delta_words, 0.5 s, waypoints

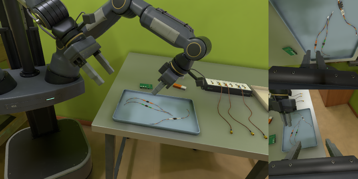R -71 250 476, 68 71 -19, -26 0 -96, 70. L 115 349 570, -42 87 24, -48 0 -88, 15. Camera 416, 4 53 85, 100 -8 0

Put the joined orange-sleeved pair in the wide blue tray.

R right 0 L right 34 up 57 away 46 tipnear 2 tipright 4 open 57
